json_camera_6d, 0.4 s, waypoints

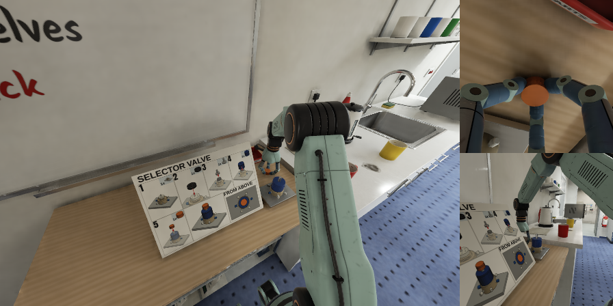R 205 97 825, 0 79 62, 95 -19 24, 23, tips 0 -22 145, 16 9 146, -16 10 146. Base. Camera 609, 0 -78 -63
{"arm": {"position": [0.205, 0.097, 0.825], "rotation": [-0.307, -0.590, 0.747, 0.952, -0.189, 0.241], "gripper": 0.023, "thumb": [0.000, -0.022, 0.145], "index": [0.016, 0.009, 0.146], "middle": [-0.016, 0.010, 0.146]}, "base": [0.000, 0.000, 0.000]}

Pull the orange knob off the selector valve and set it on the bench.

{"arm": {"position": [0.205, 0.094, 0.823], "rotation": [-0.299, -0.591, 0.749, 0.954, -0.185, 0.236], "gripper": 0.030, "thumb": [0.000, -0.026, 0.146], "index": [0.020, 0.011, 0.146], "middle": [-0.020, 0.012, 0.146]}, "base": [0.000, 0.000, 0.000]}
